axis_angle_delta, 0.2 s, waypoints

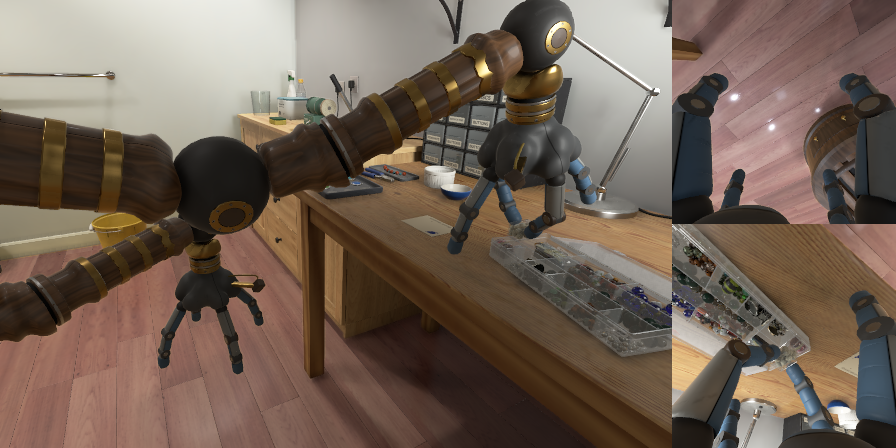R 947 -436 831, 33 1 -94, 42 90 16, 20, tips 0 -21 178, 121 0 175, 0 18 178, -122 0 174. L 586 22 497, 0 0 -100, 0 -100 0, 195, tips 0 110 179, 110 0 179, 0 -110 179, -110 0 179. Camera 345 -670 1051, 60 70 -37, 76 -65 1

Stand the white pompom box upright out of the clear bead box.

right position: -4.4 2.9 0.6; rotation: -0.38 -0.92 0.10 10.4; gripper: 0.5; thumb: 0.0 0.4 -0.1; index: 0.0 0.0 0.0; middle: 0.0 -0.5 -0.2
left position: 0.0 0.0 0.0; rotation: -0.33 -0.92 0.23 0.1
